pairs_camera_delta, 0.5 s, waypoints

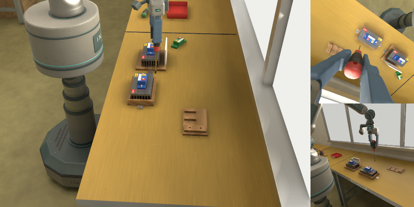R 0 -247 1290, 1 78 62, -17 -61 77, 31. Base. Camera 1666, -1 -79 -62

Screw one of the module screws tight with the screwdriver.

position x=-34 y=-28 z=+21 rotation rx=+0.0 ry=-39.6 rz=-32.7 grip=-31 | base forward=+0 left=+0 turn_left=+0.0
